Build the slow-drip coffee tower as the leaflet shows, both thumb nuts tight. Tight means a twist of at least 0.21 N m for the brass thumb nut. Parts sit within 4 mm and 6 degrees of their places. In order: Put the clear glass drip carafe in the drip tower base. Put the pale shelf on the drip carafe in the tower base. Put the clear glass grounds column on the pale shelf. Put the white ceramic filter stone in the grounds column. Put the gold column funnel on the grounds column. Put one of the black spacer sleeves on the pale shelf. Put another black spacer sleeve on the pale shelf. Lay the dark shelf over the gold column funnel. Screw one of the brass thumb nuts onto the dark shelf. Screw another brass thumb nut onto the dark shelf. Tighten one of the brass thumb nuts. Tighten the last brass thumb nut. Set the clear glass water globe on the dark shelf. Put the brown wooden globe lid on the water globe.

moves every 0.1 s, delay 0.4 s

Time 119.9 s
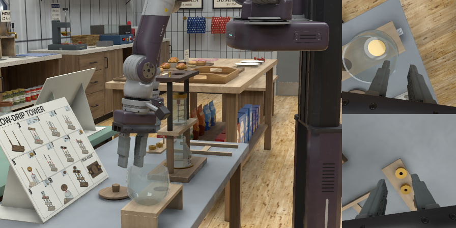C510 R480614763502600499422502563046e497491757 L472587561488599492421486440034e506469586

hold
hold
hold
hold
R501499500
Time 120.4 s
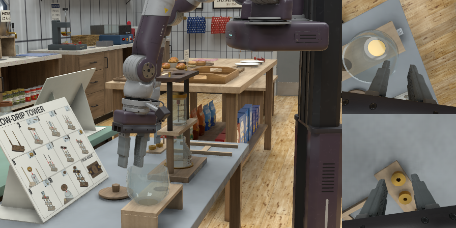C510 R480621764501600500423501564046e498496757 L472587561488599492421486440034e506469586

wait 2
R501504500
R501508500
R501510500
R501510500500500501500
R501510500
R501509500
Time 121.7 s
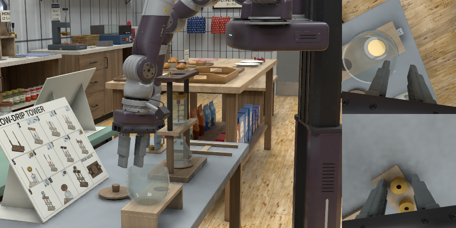C510 R481628763501600500423501564046e500504756 L472587561488599492421486440034e506469586

hold
hold
hold
R501495501500499500492
R501491501
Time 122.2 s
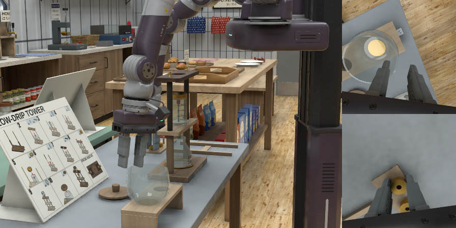C510 R481628763501600500423501564029e500503756 L472587561488599492421486440034e506469586

R501489500
R500489500
R501493500
hold
R501499500
hold
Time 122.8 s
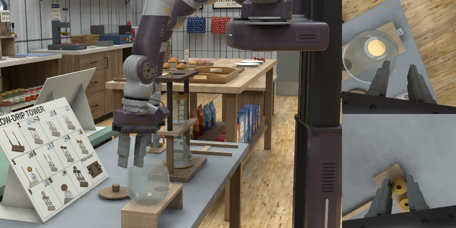C510 R481624763501600500423501564029e499499756 L472587561488599492421486440034e506469586

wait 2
R501492496
R501483490500498500500
R500473484500496500500
R500465479500494500500
R500458474499493500500
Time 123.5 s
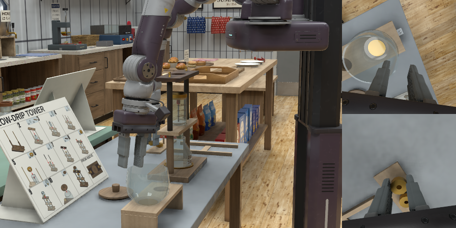C510 R481623763501600500423501564029e498497756 L472587561488599492421486440034e506469586

R500454472499493499500
R499452471499493499500
R499451470500492499500
R501452469500492499500
R501452469499493499500
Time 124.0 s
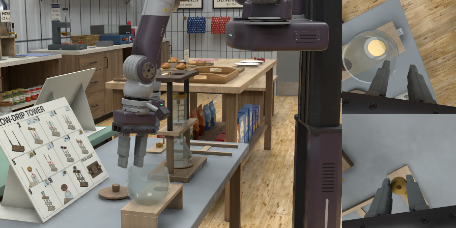C510 R480606753500600500417500556029e494477748 L472587561488599492421486440034e506469586

R501453468499493499500
R502453467499492500500
R503454467500492500500
R504455466500492499500
R506455465499492499500
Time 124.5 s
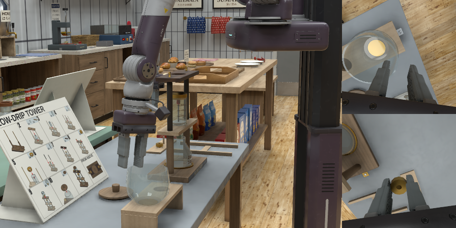C510 R480580736500600500411500545029e496452734 L472587561488599492421486440034e506469586

R507456464499493499500
R508459462499493499500
R509461461500492499500
R511463460500492499500
R514466458499493499500
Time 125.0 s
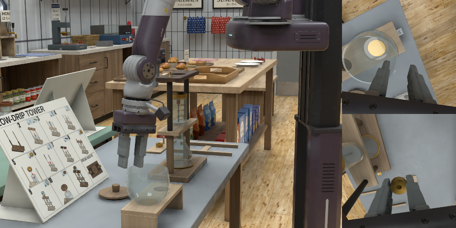C510 R482556718499600500405499531029e507431720 L472587561488599492421486440034e506469586

R517471455499493499500
R519477454499492499500
R520487457499493500500
R520497461499494500500
R517507469499495499500
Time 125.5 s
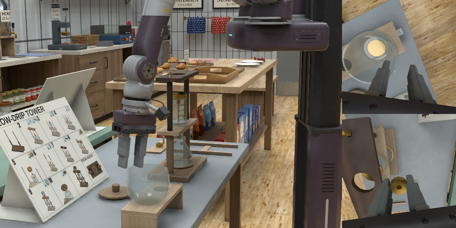C510 R487537696500600501402500518029e522418708 L472587561488599492421486440034e506469586

R513514477499495499500
R508517487
R504515494
R502509498499499500500
hold
